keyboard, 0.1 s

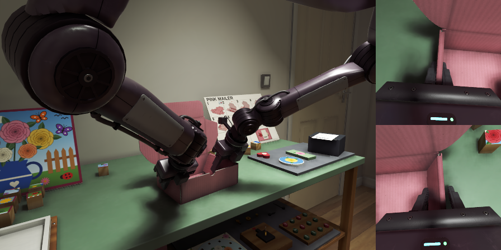R 103 285 744, -32 84 44, 83 2 56, 42. L -74 293 635, -36 76 53, 83 0 56, 9. Base. Camera 323, -1 17 99, 100 3 0

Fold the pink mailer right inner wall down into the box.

R> d1 f4 w1 x1 L> x9
